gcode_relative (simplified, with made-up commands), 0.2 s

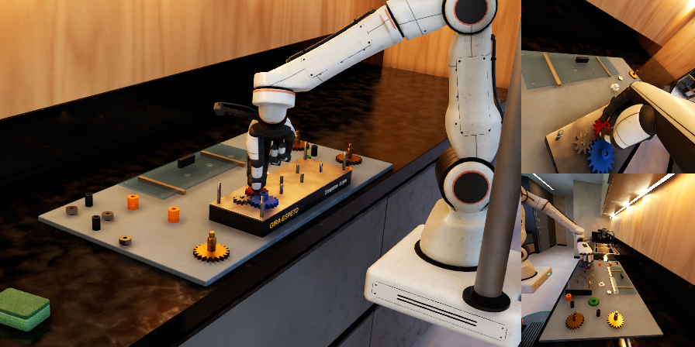R 520 92 89, 2 2 -100, 52 -85 0, 10, tips 21 52 176, 33 82 178, 8 84 177, -14 61 80, -31 59 72. Base. Camera -362 1471 736, 50 -79 -36, -83 -55 5

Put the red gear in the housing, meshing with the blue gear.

G91 G1 X0.3 Y-0.1 Z2.9 A0.0 B0.0 C0.0 S11.5
M100 (thumb) -0.1 -6.5 1.2
M100 (index) 0.2 3.4 0.9
M100 (middle) 0.0 4.6 1.0
